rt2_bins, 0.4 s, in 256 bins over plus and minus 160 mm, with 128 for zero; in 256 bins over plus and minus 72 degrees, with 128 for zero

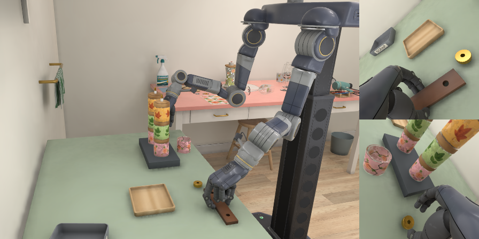R 498 -186 855, 0 0 -100, 77 63 0, 42, tips 15 18 124, 24 76 126, 7 75 125, -10 40 66, -21 39 60. L 479 389 815, 0 0 -100, -100 1 0, 33, tips 15 -23 124, 24 -71 125, 6 -71 125, -10 -40 65, -21 -39 59. Base. Camera 838 1118 1344, -28 -91 -32, -96 28 3

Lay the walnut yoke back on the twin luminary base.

0 128 128 128 128 128 128 143 128 128 128 128 128 128 128 128 128 128 128 128 128 128 128 128 122 149 128 128 128 210 129 124 127 127 131 128 128 130 127 128 128 126 129 128 126 128 128 128
